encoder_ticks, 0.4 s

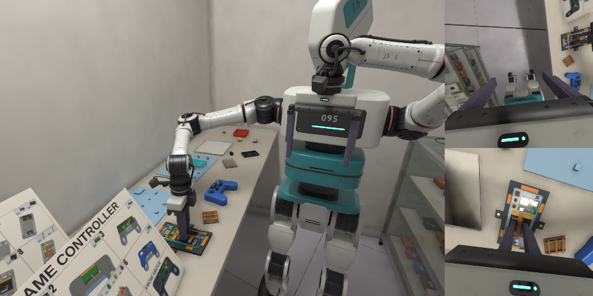R joints 63 66 -72 96 -101 84 -74, 454 -389 29, 0 0 -100, -97 -22 0, 22. L joints 125 10 -89 87 124 -98 80, 373 -15 348, 0 0 -100, 0 -100 0, 128. Torso joints 404. Base. Camera 992 4 611, -84 -39 -38, -42 91 -1
2770,2796,1229,3135,899,3009,1203,22,3469,2157,1030,3034,3461,936,2955,128,404,0,0,2048

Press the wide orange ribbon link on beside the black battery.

2770,2797,1229,3135,899,3009,1202,8,3469,2156,1030,3034,3461,936,2955,128,404,0,0,2048
